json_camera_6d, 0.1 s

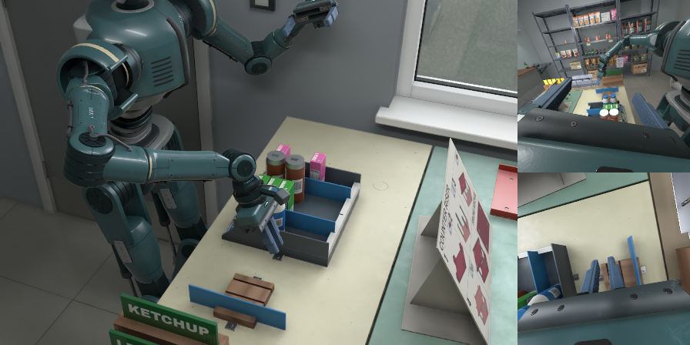R 35 156 1438, 38 82 42, -37 56 -74, 16. L 126 -380 1723, -31 62 -72, -87 11 47, 110. Base. Camera 1152, -1 -80 -59
{"right": {"position": [0.035, 0.156, 1.438], "rotation": [0.847, -0.123, -0.517, -0.373, 0.556, -0.743], "gripper": 0.016}, "left": {"position": [0.126, -0.380, 1.723], "rotation": [-0.376, -0.776, -0.507, -0.873, 0.112, 0.475], "gripper": 0.110}, "base": [0.000, 0.000, 0.000]}

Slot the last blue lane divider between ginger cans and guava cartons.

{"right": {"position": [0.029, 0.202, 1.416], "rotation": [0.857, -0.101, -0.505, -0.373, 0.554, -0.744], "gripper": 0.016}, "left": {"position": [0.126, -0.380, 1.723], "rotation": [-0.376, -0.776, -0.507, -0.873, 0.112, 0.475], "gripper": 0.110}, "base": [0.000, 0.000, 0.000]}
